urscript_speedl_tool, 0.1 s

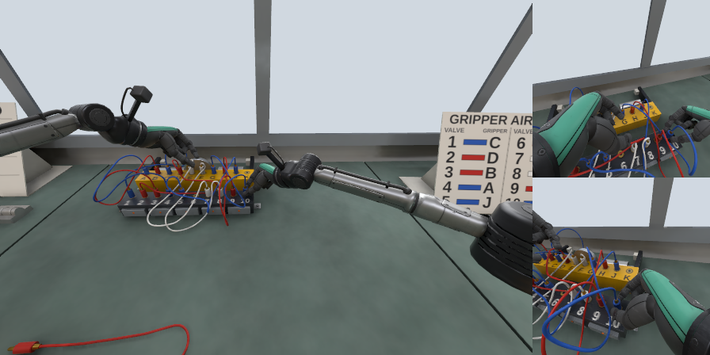R -54 366 452, -66 75 -2, -4 -2 100, 7, tips 17 29 124, 16 58 126, 7 45 63, -10 43 56, -22 42 51. L -203 267 464, 59 81 2, 3 0 -100, 17, tips 15 -24 124, 15 -69 125, 6 -44 74, -10 -40 66, -22 -39 59. Base. Camera 429, 1 58 82, 100 -1 0

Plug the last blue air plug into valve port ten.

speedl(in_tool([0.048, 0.001, -0.116, 0.00, 0.00, 0.00]), a=5) # right
rq_move(205) # right
set_thumb([-0.001, -0.038, 0.000]) # right
set_index([-0.002, 0.063, -0.010]) # right
set_middle([0.000, 0.000, 0.000]) # right
set_ring([0.000, 0.010, 0.020]) # right
set_little([0.000, 0.010, 0.020]) # right
speedl(in_tool([-0.016, -0.001, -0.054, -0.05, -0.50, -0.02]), a=5) # left
rq_move(208) # left
set_thumb([0.000, 0.000, 0.000]) # left
set_index([0.000, 0.000, 0.000]) # left
set_middle([0.000, 0.000, 0.000]) # left
set_ring([0.000, 0.000, 0.000]) # left
set_little([0.000, 0.000, 0.000]) # left
set_base([0.000, 0.000, 0.00])
